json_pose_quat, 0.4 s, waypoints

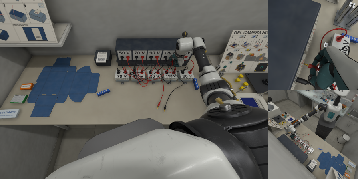R 518 -485 91, 51 31 -80, -36 -77 -53, 0, tips 18 36 105, 19 56 108, 6 45 62, -10 44 55, -22 42 50. Base. Head -20 60. Camera 56 -28 713, 46 -17 -87, -34 -94 0
{"arm": {"position": [0.518, -0.485, 0.091], "rotation": [0.230, -0.915, 0.250, -0.217], "gripper": 0.000, "thumb": [0.018, 0.036, 0.105], "index": [0.019, 0.056, 0.108], "middle": [0.006, 0.045, 0.062], "ring": [-0.010, 0.044, 0.055], "little": [-0.022, 0.042, 0.050]}, "base": [0.000, 0.000, 0.000], "head": [-0.350, 1.051]}

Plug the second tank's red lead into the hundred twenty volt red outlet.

{"arm": {"position": [0.525, -0.488, 0.092], "rotation": [0.229, -0.915, 0.250, -0.219], "gripper": 0.001, "thumb": [0.019, 0.049, 0.099], "index": [0.022, 0.042, 0.099], "ring": [-0.010, 0.044, 0.054], "little": [-0.022, 0.043, 0.050]}}
